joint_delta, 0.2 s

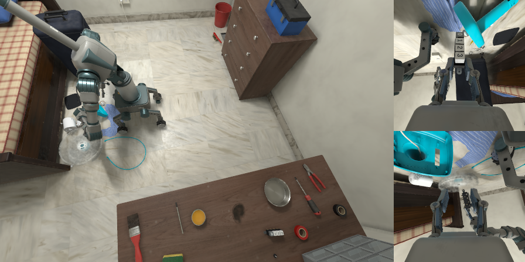R joints 63 58 -105 116 -26 -22 72, 336 -126 304, 33 62 -71, -83 55 9, 49. L joints 50 43 -64 110 58 -46 -45, 404 49 333, 4 -63 -78, 100 -5 9, 23. Torso joints 20. Base. Camera -362 965 1640, -15 -35 -92, -97 22 7

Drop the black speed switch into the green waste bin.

R500491497504538472513500 L447559549538439551581478 B500500500
